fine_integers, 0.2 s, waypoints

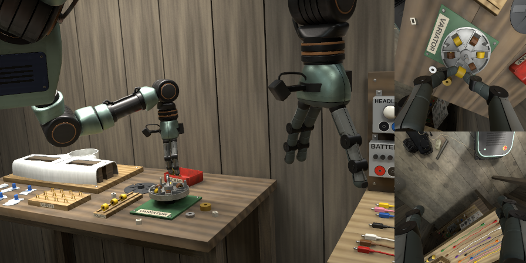R 448 -432 1121, 0 0 -100, 0 100 0, 126, tips 0 -75 146, 12 74 147, -12 74 147. L 482 342 924, 3 -4 -100, 43 90 -2, 23, tips 0 13 146, 12 -13 147, -12 -41 146. Base. Camera 28 -982 1323, 37 91 -21, 92 -39 -7
44756,-43169,112062,1,-31399,-16,12610,0,-7489,14558,1152,7362,14674,-1151,7362,14674,48172,34171,92418,6852,30295,-478,2318,0,1348,14614,1152,-1260,14750,-1151,-4102,14614,0,0,0

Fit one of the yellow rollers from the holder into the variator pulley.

44712,-43077,112104,1,-31410,-14,12610,0,-7487,14559,1151,7361,14675,-1151,7361,14675,49229,32938,88768,6832,30241,-508,897,0,975,14490,1151,-740,14557,-1152,-3968,14625,-2,0,0
